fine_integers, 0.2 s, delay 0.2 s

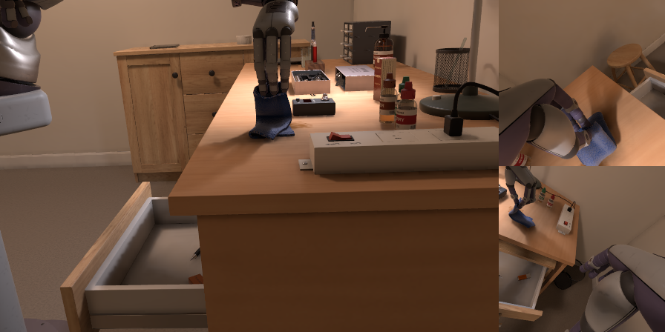R 477 137 960, 0 0 -100, 80 60 0, 106, tips 16 -12 136, 28 115 137, 5 116 138, -18 116 134. L 503 549 829, 7 -8 -99, -77 63 -11, 0, tips 17 -47 135, 23 -63 138, 6 -62 137, -12 -57 134. Camera 1140 126 942, -81 48 -32, 52 85 -5
47710,13716,95980,-13981,-28129,-2,10560,1640,-1215,13572,2838,11469,13733,550,11575,13786,-1762,11578,13387,50319,54905,82855,-13215,28072,-1559,0,1747,-4712,13485,2342,-6271,13844,550,-6172,13693,-1232,-5719,13381

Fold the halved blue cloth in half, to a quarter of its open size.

47708,13727,95979,-13980,-28132,0,10560,1638,-1213,13573,2837,11468,13733,550,11575,13786,-1762,11577,13388,50336,54880,82841,-13214,28085,-1554,0,1628,-4636,13539,2340,-5650,13645,550,-6084,13698,-1232,-5618,13381
